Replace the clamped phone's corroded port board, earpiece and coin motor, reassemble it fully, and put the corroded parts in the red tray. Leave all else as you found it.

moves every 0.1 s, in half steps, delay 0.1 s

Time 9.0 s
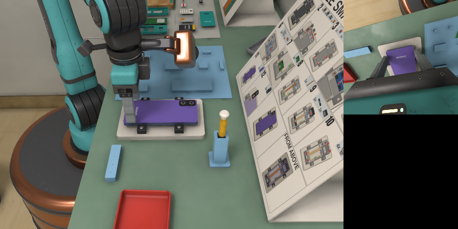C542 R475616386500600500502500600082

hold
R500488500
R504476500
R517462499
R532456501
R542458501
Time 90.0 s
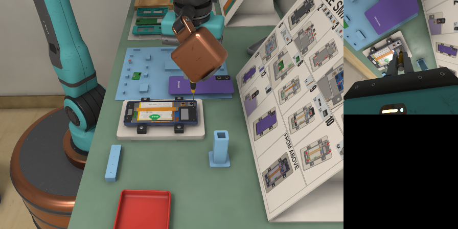C542 R508598389501600500593499464015

R502498501502652501500
R502498501502652501500
R502498501502650501500
R500498500502650501500
R500498500502652501500
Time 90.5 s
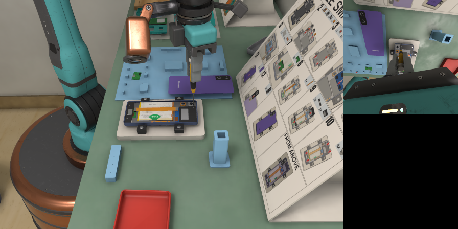C542 R508598389501600500519500402015

R500498500502632501500
R500500500502590501500
R500502500
R500506500
R497508501500484500500
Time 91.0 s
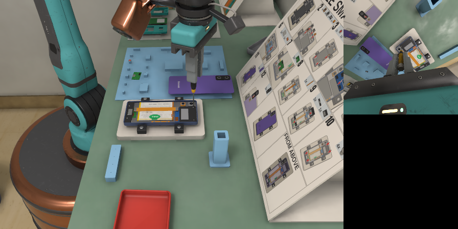C542 R509598389500600500453500412015

R496506502498438499500
R496504502498394499500
R498504503498366499500
R498504503499354502500
R496504502497350501500
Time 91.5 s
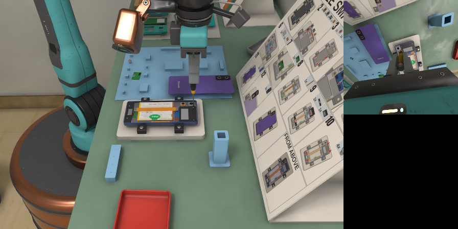C542 R508599389501600501501501400015

R496504502498348499500
R496504502498346499500
R497504501498346499500
R497504501498346499500
R497504501498346499500
